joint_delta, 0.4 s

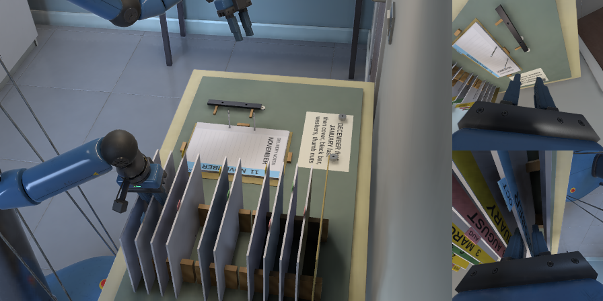R joints -7 -10 123 14 -100 -71, 398 -127 190, 18 25 -95, -97 17 -14, 22. L joints 38 37 66 28 -100 -82, 595 482 244, 30 -36 -88, 76 65 0, 30. Torso joints 833. Base. Camera 651 -1073 1214, -6 73 -68, 100 3 -6

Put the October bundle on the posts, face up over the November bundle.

R500500501500499500478 B500500500
